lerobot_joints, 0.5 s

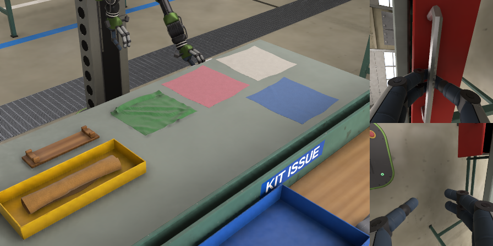R joints -34 -36 119 5 -91 32, 252 -141 841, 50 1 -87, 87 1 50, 44, tips 0 -31 146, 12 30 147, -12 30 146. L joints -17 -8 62 -25 -22 37, 503 150 735, 96 -1 -27, -27 0 -96, 0, tips 0 4 142, 12 -1 144, -12 0 144. Torso joints 731. Base. Camera 1912 -1353 1724, -60 59 -54, 69 72 2
{"right_j1.pos": -33.5, "right_j2.pos": -36.3, "right_j3.pos": 119.4, "right_j4.pos": 5.3, "right_j5.pos": -91.4, "right_j6.pos": 32.5, "right_grip.pos": 35, "right_thumb_x.pos": 0.0, "right_thumb_y.pos": -31.1, "right_thumb_z.pos": 145.8, "right_index_x.pos": 11.5, "right_index_y.pos": 30.2, "right_index_z.pos": 146.6, "right_middle_x.pos": -11.5, "right_middle_y.pos": 30.2, "right_middle_z.pos": 146.2, "left_j1.pos": -16.8, "left_j2.pos": -8.4, "left_j3.pos": 61.9, "left_j4.pos": -24.9, "left_j5.pos": -21.7, "left_j6.pos": 36.7, "left_grip.pos": 0, "left_thumb_x.pos": 0.0, "left_thumb_y.pos": 4.1, "left_thumb_z.pos": 142.3, "left_index_x.pos": 11.5, "left_index_y.pos": -0.6, "left_index_z.pos": 143.5, "left_middle_x.pos": -11.5, "left_middle_y.pos": -0.1, "left_middle_z.pos": 143.8, "t1.pos": 731.0, "forward.pos": 0.0, "left.pos": 0.0, "turn_left.pos": 0.0}

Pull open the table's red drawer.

{"right_j1.pos": -33.6, "right_j2.pos": -36.3, "right_j3.pos": 119.4, "right_j4.pos": 5.3, "right_j5.pos": -91.3, "right_j6.pos": 32.5, "right_grip.pos": 35, "right_thumb_x.pos": 0.0, "right_thumb_y.pos": -31.7, "right_thumb_z.pos": 146.0, "right_index_x.pos": 11.5, "right_index_y.pos": 30.5, "right_index_z.pos": 146.6, "right_middle_x.pos": -11.5, "right_middle_y.pos": 29.9, "right_middle_z.pos": 146.1, "left_j1.pos": -22.2, "left_j2.pos": -17.7, "left_j3.pos": 72.3, "left_j4.pos": -24.2, "left_j5.pos": -27.5, "left_j6.pos": 40.4, "left_grip.pos": 0, "left_thumb_x.pos": 0.0, "left_thumb_y.pos": -20.2, "left_thumb_z.pos": 125.9, "left_index_x.pos": 11.5, "left_index_y.pos": 16.1, "left_index_z.pos": 133.6, "left_middle_x.pos": -11.5, "left_middle_y.pos": 17.5, "left_middle_z.pos": 132.9, "t1.pos": 731.2, "forward.pos": 0.0, "left.pos": 0.0, "turn_left.pos": 0.0}
